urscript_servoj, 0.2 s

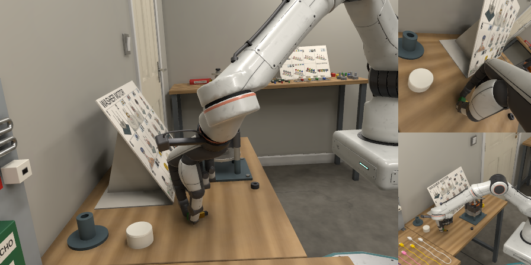R joints -37 43 83 -63 79 98, 641 269 823, 0 0 -100, 47 -89 0, 1, tips 21 50 176, 23 82 178, 9 62 100, -14 57 90, -30 56 81. Torso joints 470. Base. Camera 599 871 1165, 2 -96 -27, -100 0 -6
servoj([-0.6455, 0.7427, 1.4560, -1.0923, 1.3749, 1.7058])
rq_move(254)
set_thumb([0.021, 0.050, 0.176])
set_index([0.023, 0.082, 0.178])
set_middle([0.009, 0.062, 0.100])
set_ring([-0.014, 0.057, 0.090])
set_little([-0.030, 0.056, 0.081])
set_torso([0.470])
set_base([0.000, 0.000, 0.0000])

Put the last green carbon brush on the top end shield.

rq_move(255)
set_thumb([0.023, 0.062, 0.172])
set_index([0.025, 0.070, 0.175])
set_middle([0.009, 0.062, 0.096])
set_ring([-0.014, 0.057, 0.086])
set_little([-0.029, 0.057, 0.078])
set_base([0.000, 0.000, -0.0002])
